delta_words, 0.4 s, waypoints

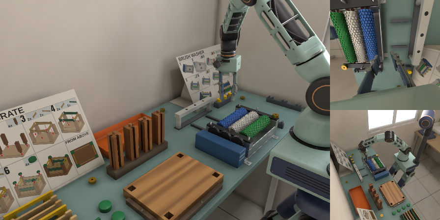R 285 502 1146, 8 100 -2, -86 8 51, 39. Base. Camera 654, 0 45 89, 100 0 0

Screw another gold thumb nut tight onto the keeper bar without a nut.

R left 93 down 7 away 41 tipnear 1 ccw 46 tipright 2
